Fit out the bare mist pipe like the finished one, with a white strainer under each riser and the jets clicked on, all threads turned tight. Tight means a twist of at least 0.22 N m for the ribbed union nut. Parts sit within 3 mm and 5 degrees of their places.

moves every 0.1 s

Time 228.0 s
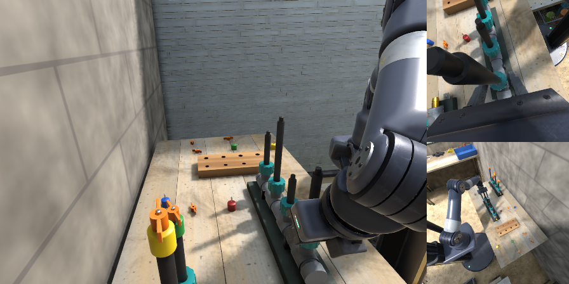C523 R536580329489583555598499521049e584489358

R499498500500451500500
R500499500499451500500
R500499500499454500500
R500499500500461500500
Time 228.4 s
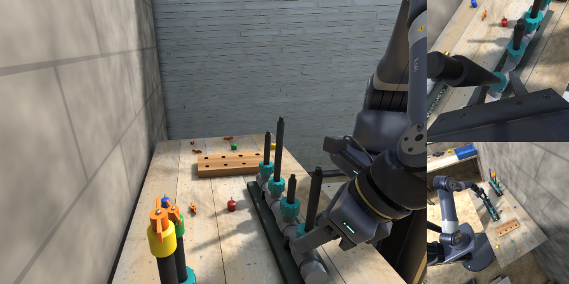C523 R536580329455583533559499581049e594475365

R500500499500469500500
R500500499499479500500
R500499501499488500500
R500499501500495500500
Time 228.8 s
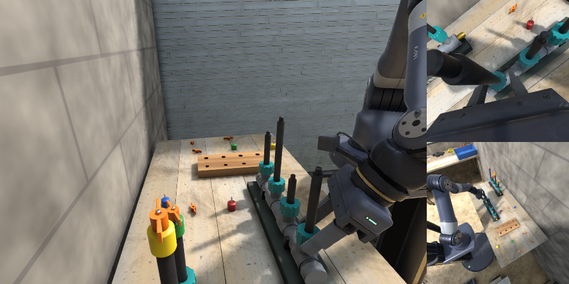C523 R536580328447583516528500596049e596469370

hold
R500500501500500500500
hold
R500499501500501500479
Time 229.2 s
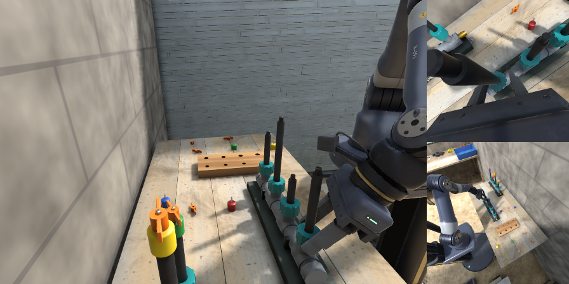C523 R536580328447583515527499596049e596469370

R501499501500505500500
R501499501500511500500
R500500502500521500500
R501500502500530500500
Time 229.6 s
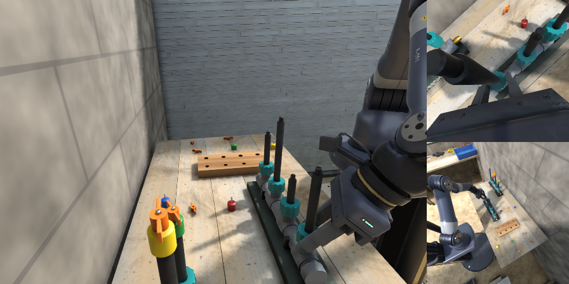C523 R536580328450583525543499590036e595472368

R501500503500537500500
R501500502500540500490
R501500502500542501500
R501500502500543501500
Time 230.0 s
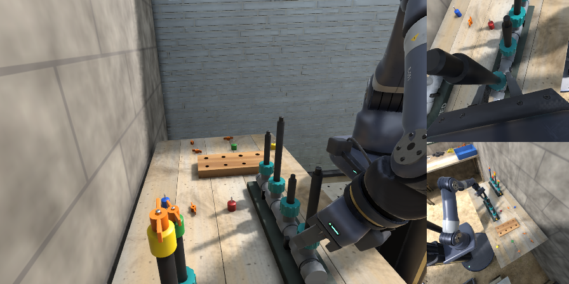C523 R536580329471583548586499552036e589482361

R501500502500542500500
R501500502500542500500
R501500502500542500500
R501500501500542500500
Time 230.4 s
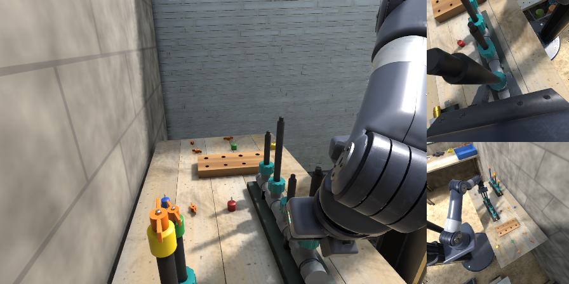C523 R537580329506583556600500491036e579494358

R501500501500541500500
R501500501500542500500
R501500501500542500500
R501500500500542500500
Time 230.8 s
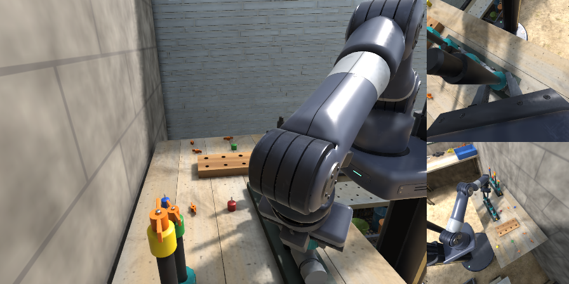C523 R538580329537582543575500434036e570500362

R501500500500542500500
R501500500500542500500
R501500500500543500500
R500500500500542500500
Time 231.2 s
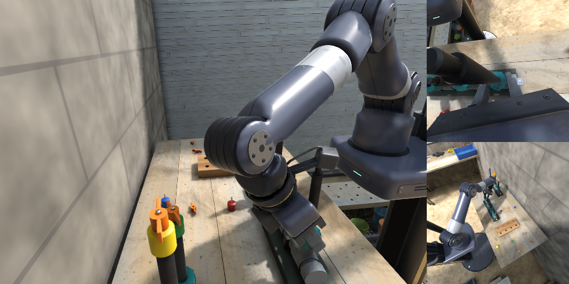C523 R538580328555582513522500402036e565495370

R500500500500538500500
R500500500500533500500
R500500501500523500500
R500500501500513500513
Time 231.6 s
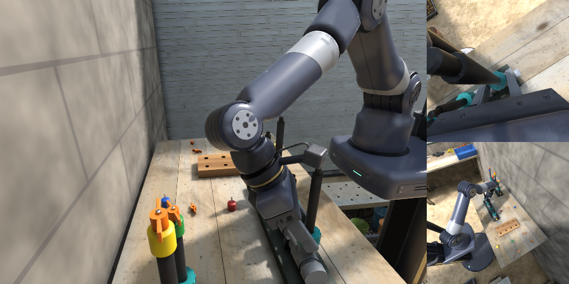C523 R538580328555583487475501403036e565487378

R500499501500503500500
R500499502500492500500
R500499502500481500500
R501500502500471500500
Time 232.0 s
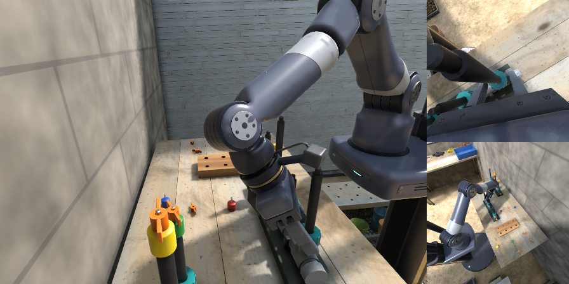C523 R538580328556582492485501401049e564489376

R501500502500462500500
R501499503500456500500
R500499503500452500500
R500499503500451500500
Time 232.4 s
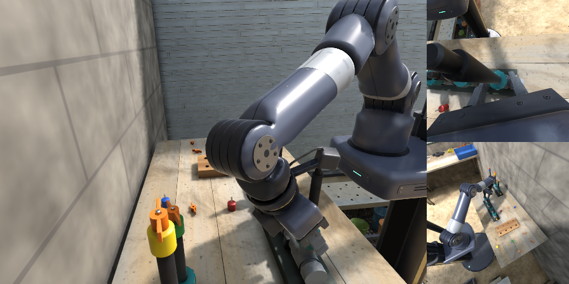C523 R538580329550582527547500412049e566498366

R500499502500451500500
R499499502500450500500
R499499502500451500500
R499499502500451500500
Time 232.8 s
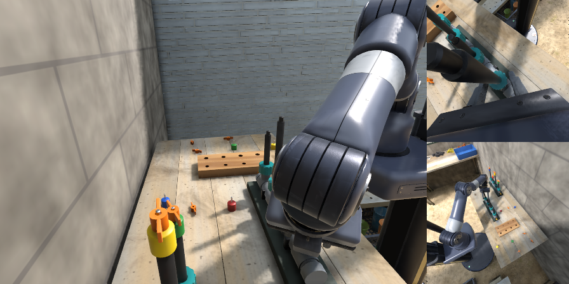C523 R537581329520582553594500466049e575498359

R499499501499450500500
R499499501499450500500
R498498501500451501500
R498499500500451501500
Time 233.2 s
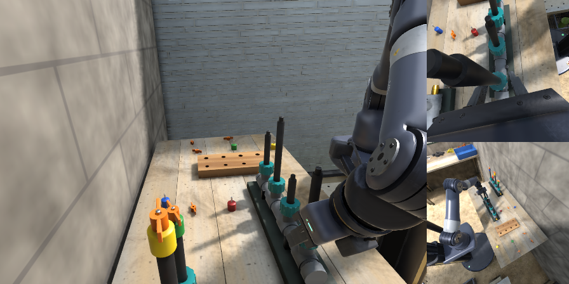C523 R536580329479583552592500539049e587485359

R499499499500451500500
R500499499500454500500
R500499500500462500500
R501499500500469500500
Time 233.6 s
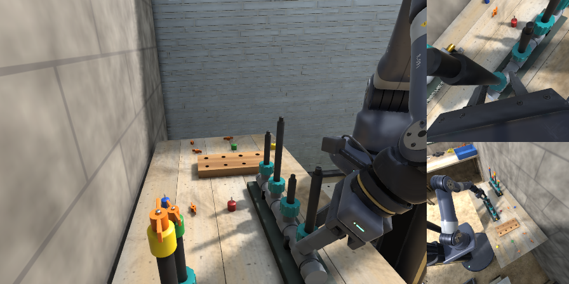C523 R536580329451583527548499588049e595473367

R501499500499479500500
R500500500499488500479
R500500500500499500500
R500500501500510499500
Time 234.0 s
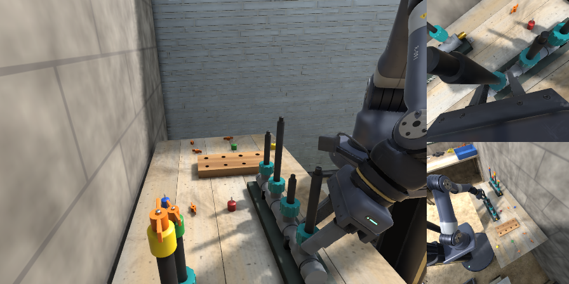C523 R536580328447583517529500596039e596470370

R500499502500521500500
R500499503500530500500
R500499503500537500500
R501499503500541500500
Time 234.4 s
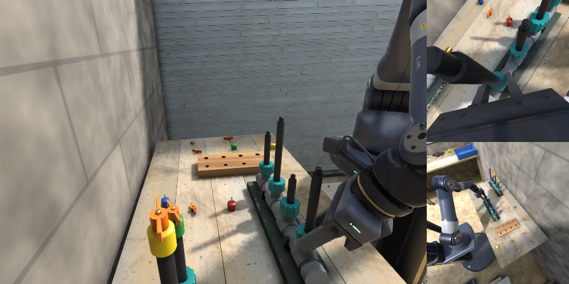C523 R536580329458583537565499576036e593476364

R501499503500543500500
R501499502500543500500
R501499502500542500500
R501499502500543500500
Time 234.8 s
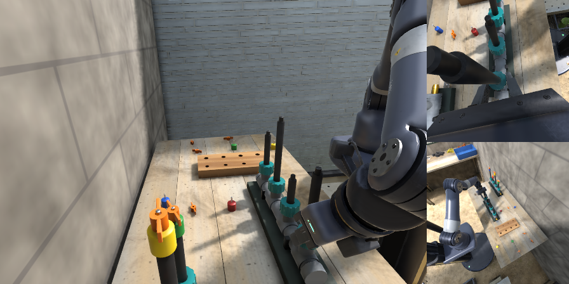C523 R537580329488583555597499523036e584488358

R501499502500542500500
R501499502500542500500
R502499501500543500500
R501499501500542500500
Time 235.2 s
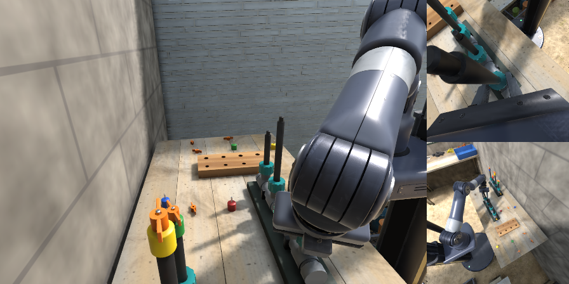C523 R537580329522583552592500461036e574498359

R501499501500542500500
R501499501500542500500
R501499500500543500500
R501499500500543500500
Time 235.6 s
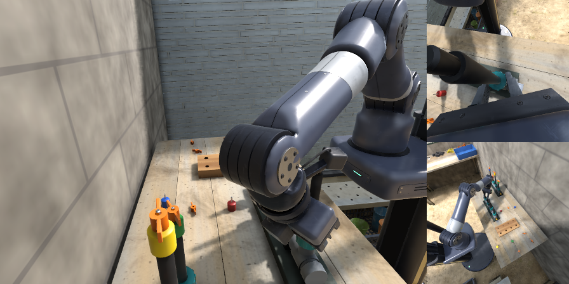C523 R538581328548582529552500414036e567499365

R501499500500543500500
R500499500500541500500
R500499500500538500500
R500499500500533500500
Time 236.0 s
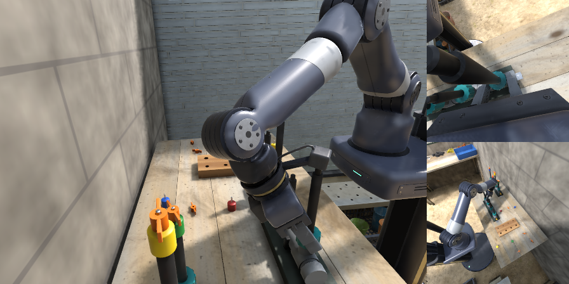C523 R538581328556583497494501400036e564490375

R500499501500524500500
R500499501500515500500
hold
R500499501500502500500
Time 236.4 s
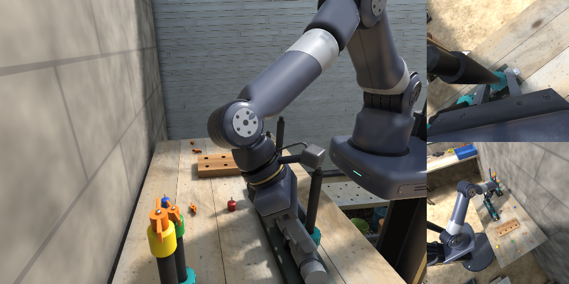C523 R538581327554583483470501405036e565486379

hold
hold
R500499502500496500513
R500499502500490500500
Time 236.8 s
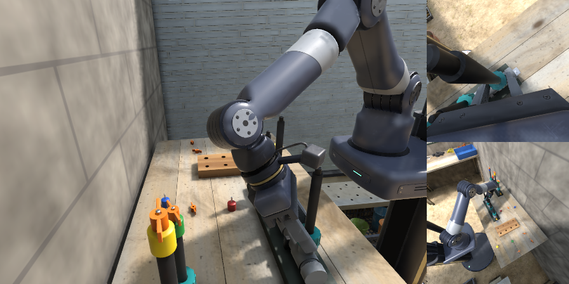C523 R538580328554583486474501404042e565486379

R500499502500481500500
R501500501500473500500
R501500502500463500500
R501499503500456500500
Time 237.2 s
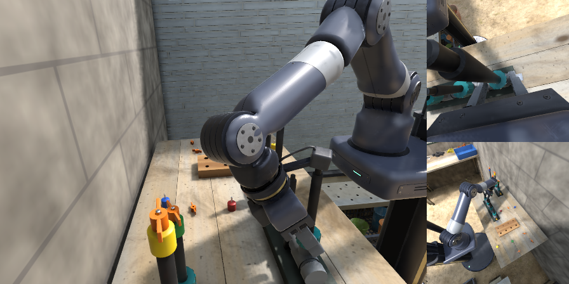C523 R538581328555583511519500402049e564494372

R501499503500452500500
R500499503500451500500
R500499503500451500500
R500499502500451500500
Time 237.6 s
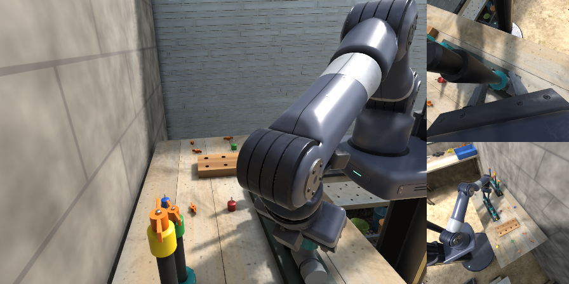C523 R537581329534583545580500440049e569500362

R499499502500450500500
R498499502500451501500
R499499501500450501500
R499499500500451500500
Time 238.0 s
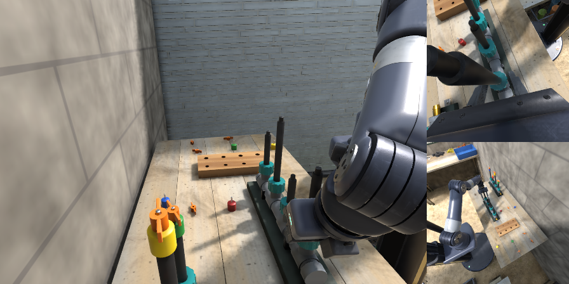C523 R537581329494583556599500510049e581492358

R499499500500451500500
R499498500500451500500
R499498500500452500500
R499499500500454500500
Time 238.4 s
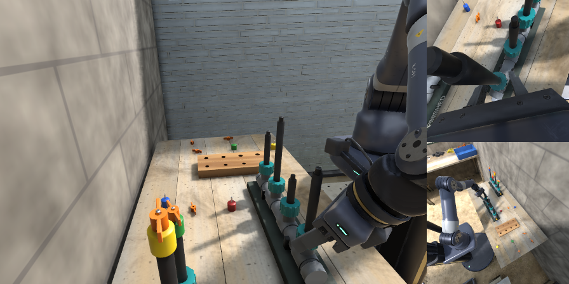C523 R536580329459583538567499574049e592479362

R500500500500460500500
R501499499499467500500
R500499499499478500500
R500499500500487500479
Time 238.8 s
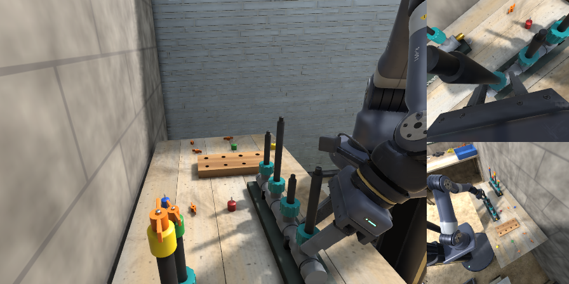C523 R536580328447583517530499595049e596470369

R500500501500498500500
R500500502500508500500
R500500502500518500500
R501500502500526500500
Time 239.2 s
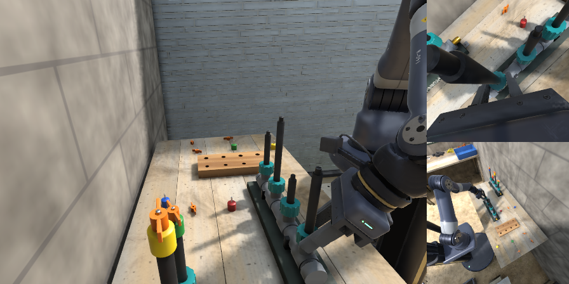C523 R536580328450583526545499589036e596472368

R501500502500533500500
R501500502500537500500
R501500502500539500500
R501500502500540500500
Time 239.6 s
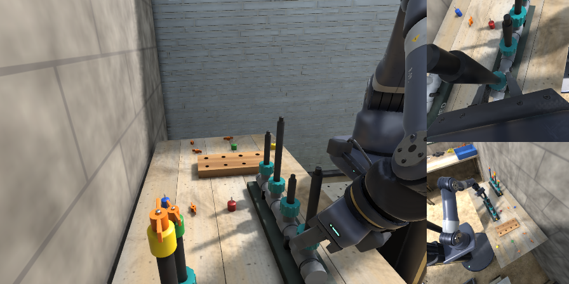C523 R536581329471583548585499553036e590481361

R501500502500540500500
R501500502500539500500
R501500502500539500500
R502500501500540500500
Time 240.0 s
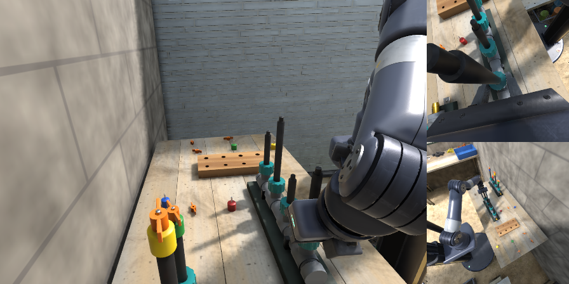C523 R537581329502582557600500497036e581492358

R502500501500540500500
R502500501500540500500
R501500501500540501500
R501500500500539501500
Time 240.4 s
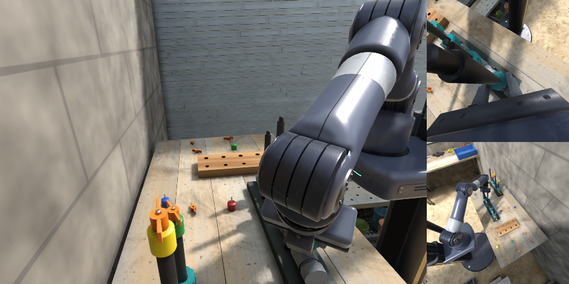C523 R538581329533582546581500441036e572499360

R501500500500539501500
R501500500500539501500
R501500500500540500500
R501500500500540500500
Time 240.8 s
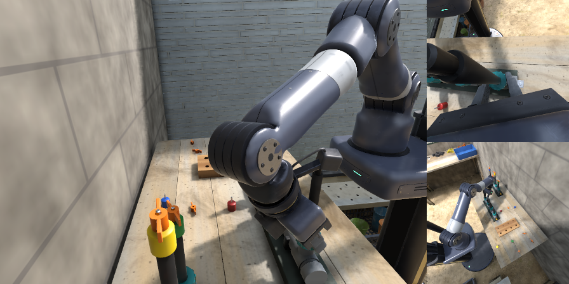C523 R538581328553582520535500406036e566498367

R500500500500535500500
R500500500500531500500
R501499501500500500500
hold
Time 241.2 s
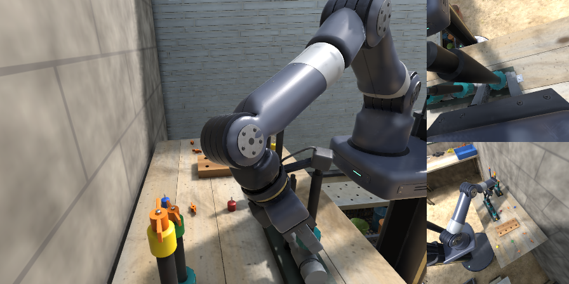C523 R538581328556582510517501401037e564494372

hold
hold
hold
R501499501499501500500
R501499501499511500500
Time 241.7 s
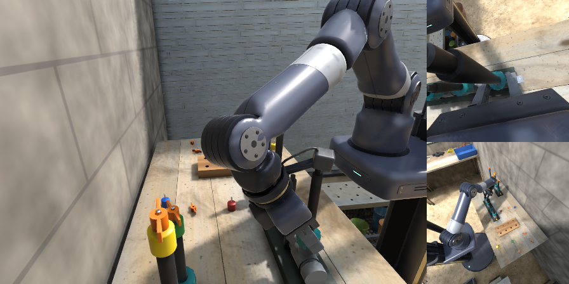C523 R538581328556582510516501401037e564495371

R501499500499521501500
R500499500499518501500
R500499500499509500500
hold
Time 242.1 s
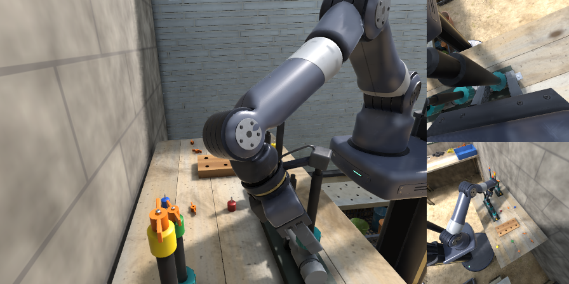C523 R538581328556583499499500400037e564491374

R500499501
R500499501500503500512
hold
hold
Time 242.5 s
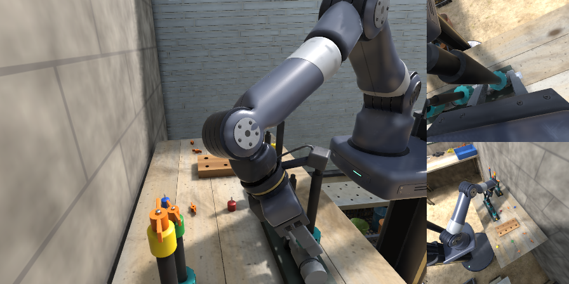C523 R538581328556583498497500400049e564491374

hold
R500498500
R497493500
R493486501
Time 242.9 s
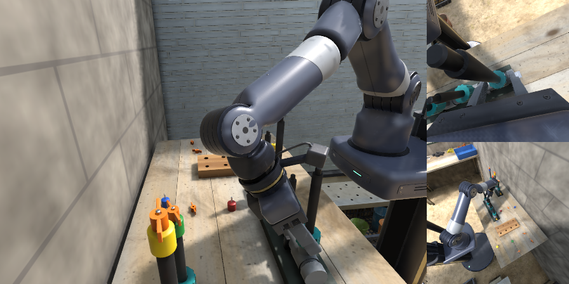C523 R537579328556583498496500400049e564491375

R488478501
R483472501500499500487
R477464503
R471459507500500500500
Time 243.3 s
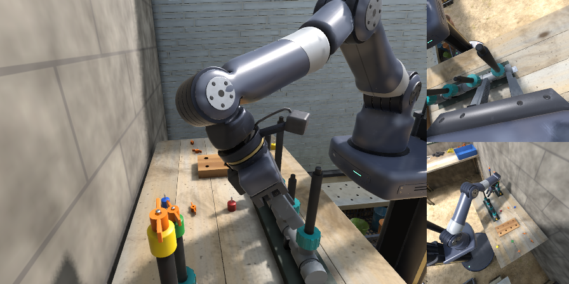C523 R528566328556583498497500400036e562492376

R470466515500501502500
R471480525500502505500
R474501536500505510500
R478520545500508515500
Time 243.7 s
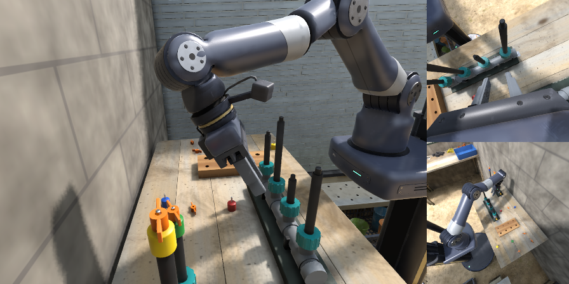C523 R516561341547588496491500400036e560490383

R483533549502509520500
R486538549503510523500
R487540547504510523500
R488538546504510521500
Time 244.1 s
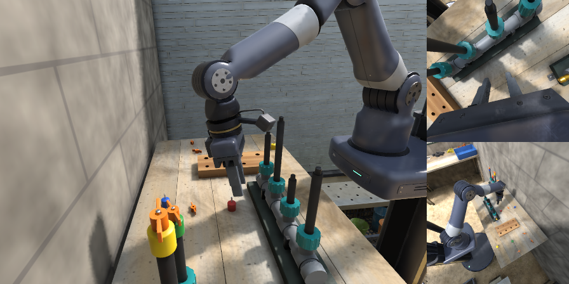C523 R511578361517599496477501403036e566476393

R490533540504508517500
R493526533503505512500
R495517523502503507500
R497510513501502504500
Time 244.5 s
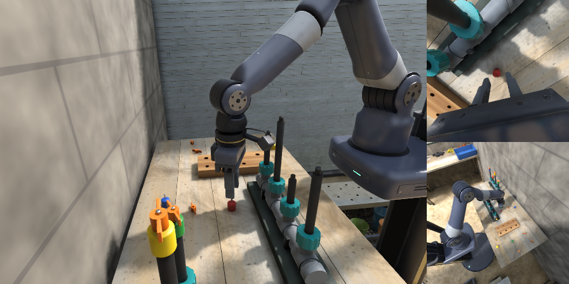C523 R508588374502600500469501405036e567473398

R499504506
hold
R501499501
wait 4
R501500500
hold
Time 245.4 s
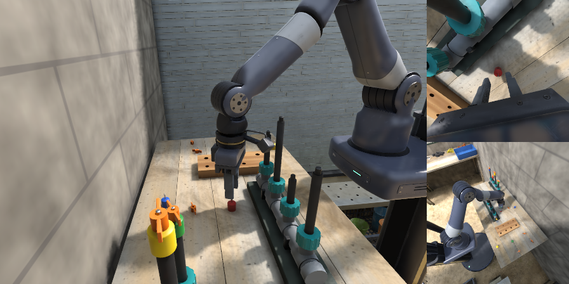C523 R508589375501600500469501405036e567473398

hold
R501499501
hold
R501503501
R501511501
R500519501
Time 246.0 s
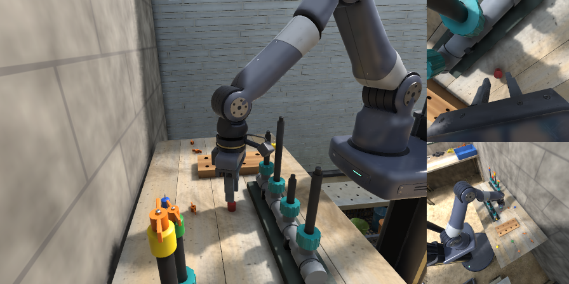C523 R508592375501600500469501405036e566474398

R500524501
R501521501
R501515501
R501507501
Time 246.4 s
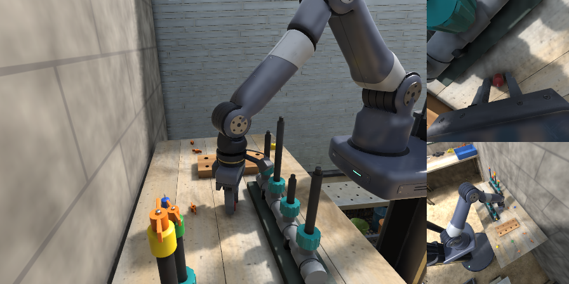C523 R508601375501600500469501405036e562479396

hold
hold
R501499501500500500476
hold
hold
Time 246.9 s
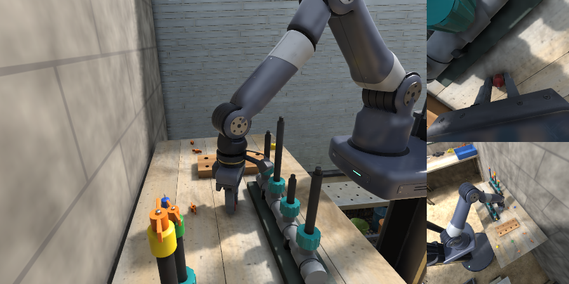C523 R508601375501600500469501405025e561479396

hold
hold
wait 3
R500493500
R500486498
